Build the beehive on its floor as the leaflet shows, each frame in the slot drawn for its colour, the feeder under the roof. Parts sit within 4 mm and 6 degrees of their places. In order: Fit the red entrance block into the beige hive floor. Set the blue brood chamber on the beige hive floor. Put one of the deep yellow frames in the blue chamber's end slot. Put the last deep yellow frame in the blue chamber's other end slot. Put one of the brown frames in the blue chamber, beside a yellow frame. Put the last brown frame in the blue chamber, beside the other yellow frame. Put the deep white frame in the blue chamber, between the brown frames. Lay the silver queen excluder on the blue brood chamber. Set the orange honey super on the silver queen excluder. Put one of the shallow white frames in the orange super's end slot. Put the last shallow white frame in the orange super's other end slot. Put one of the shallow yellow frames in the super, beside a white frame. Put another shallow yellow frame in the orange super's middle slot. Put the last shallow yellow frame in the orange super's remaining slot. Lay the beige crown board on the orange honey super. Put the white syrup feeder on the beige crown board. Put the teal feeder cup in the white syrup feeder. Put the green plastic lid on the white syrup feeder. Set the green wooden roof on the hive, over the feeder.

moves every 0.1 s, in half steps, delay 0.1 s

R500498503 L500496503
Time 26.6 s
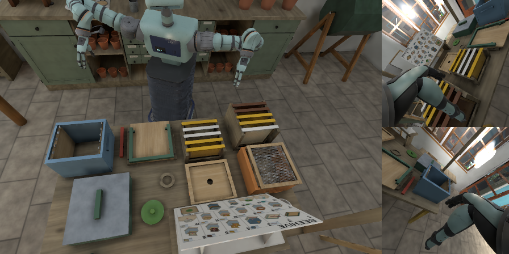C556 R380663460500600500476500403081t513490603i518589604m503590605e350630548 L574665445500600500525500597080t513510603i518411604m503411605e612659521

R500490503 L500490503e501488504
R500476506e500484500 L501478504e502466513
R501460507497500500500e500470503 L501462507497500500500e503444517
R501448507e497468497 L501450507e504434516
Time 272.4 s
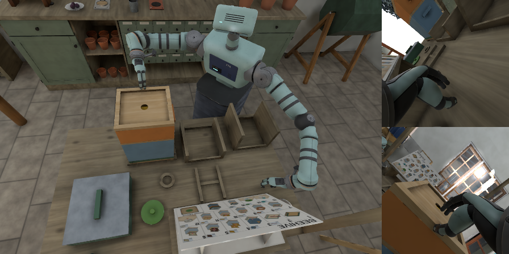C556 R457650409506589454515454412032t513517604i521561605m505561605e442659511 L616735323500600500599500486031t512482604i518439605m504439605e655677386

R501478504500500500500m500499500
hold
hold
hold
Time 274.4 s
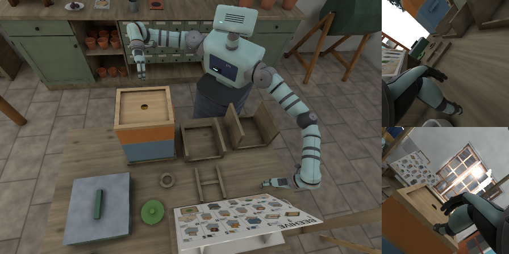C556 R456646418504589454512454412031t513518605i521561605m505561605e442656521 L618731320500600500600500499064t513497605i519423606m505420605e657674387

R490514602500508497500e531478620 L517460466499464499500t500495500i500504500m500505500
R493516596501506499500e535490607 L517464466499464499500i500505500m500505500
R495516591501506499500e529530579 L517466469500468500500i500505500m500503500
R493516593501506499500e520576556 L518466467499468501500t500494500i500503500m500504500
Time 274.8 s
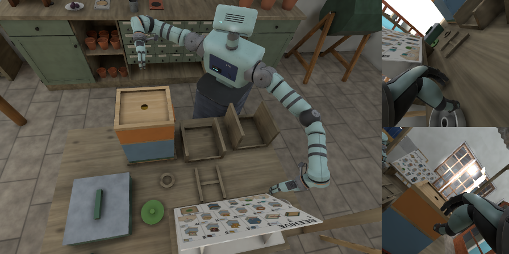C556 R453649442501588452506452412030t513518605i521561605m505560605e450656550 L622722312500600501596500528048t513490605i520429605m505430605e657669386

R490520599501506499500 L517468466497464500500t500501500i500501500m500501500
R487520602501508499500 L515470467499462499500t500501500i500501500
R488518601501508499500 L518474470499464499500t500502500m500501500
R491518589501508499500 L515484473499464499500m500501500
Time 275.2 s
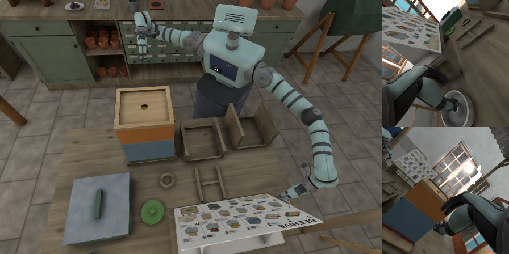C556 R451654463500587451500451413030t513518605i521561605m505560605e456676561 L626716304500600501585500553045t513489605i520431605m505432605e657666386

R494518575503506500500 L512492476500464500500
R495518557503504500500 L512500479500464500500
R496518541501504499500 L511504480497462500500
R497512525 L508512483497462500500
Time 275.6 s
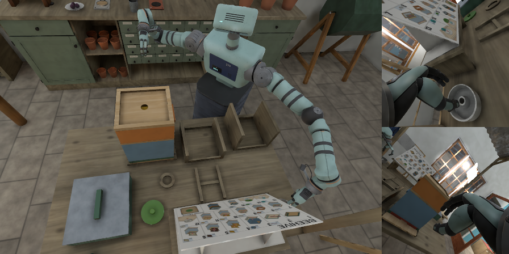C556 R450658477497587452496452413030t513518605i521561605m505560605e463685567 L629715298499600501567500575044t513489605i520432605m505433605e657664386

R499504513 L507518487499464499500
L506524491499464499500
L504530493500466500500
L504532496500468500500
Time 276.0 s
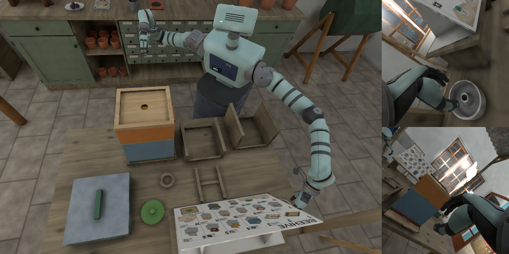C556 R449659479498588452496452412030t513518605i521561605m505560605e464686567 L630721295500600500543500590044t513489605i520432605m505433605e657664386

L503532500499472499500
L501528501499480499500
L499526501500488500500
L500516503
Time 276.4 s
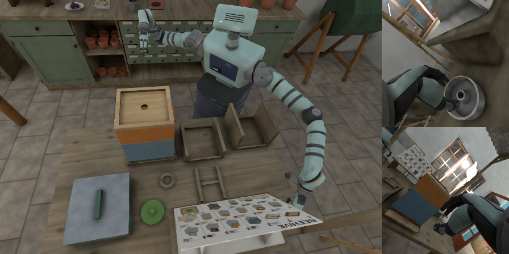C556 R449659479498588452496452412030t513518605i521561605m505560605e464686567 L630727295500600500527500596044t513489605i520432605m505433605e657665385

L501504501
hold
L500496503
hold
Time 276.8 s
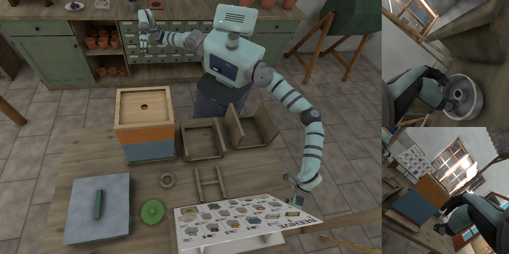C556 R449659479498588452496452412030t513518605i521561605m505560605e464686567 L630730295500600500525500597044t513489605i520432605m505433605e656666385

hold
R501498501
hold
R501498501
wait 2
L500520503
L499542501
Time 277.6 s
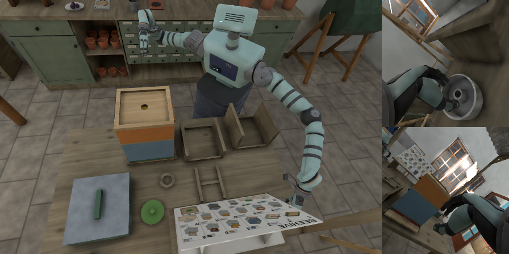C556 R449660479498588452496452412030t513518605i521561605m505560605e464686567 L630730294500600500525500597044t513489605i520432605m505433605e656666385

L499544501
L500534503e489518494
L503518503
hold
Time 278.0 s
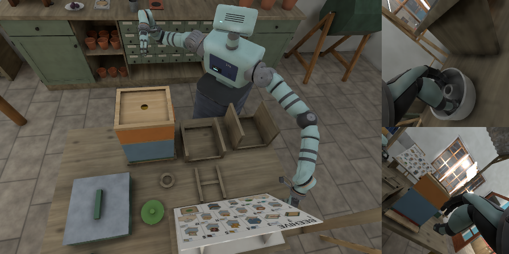C556 R449660479498588452496452412030t513518605i521561605m505560605e464686567 L630740295500600500525500597044t513489605i520432605m505433605e654672384

hold
Lt500498500i500503500m500503500
Lt500495500i500505500m500505500
Li500505500m500505500
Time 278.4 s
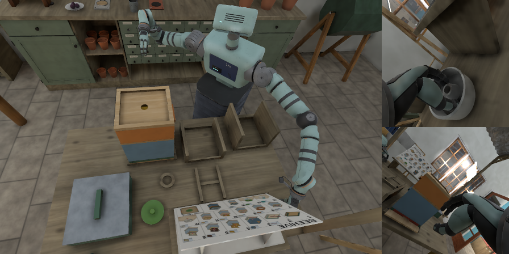C556 R449660479498588452496452412030t513518605i521561605m505560605e464686567 L630740295500600500525500597040t513488605i520434605m505435605e654672384

Lt500495500i500505500m500505500
Lt500496500i500505500m500505500
Lt499496500i500505500m500505500
Lt499495500i500505500m500505500
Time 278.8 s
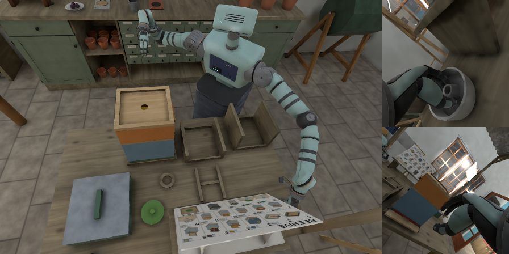C556 R449660479498588452496452412030t513518605i521561605m505560605e464686567 L630740295500600500525500597030t513483605i520440605m505440605e654672384

Lt500495500i500505500m500505500
Lt500500499i500506500m500501500
Lt500495499i500502499m500502499
Lt501489498i499504499m500504498
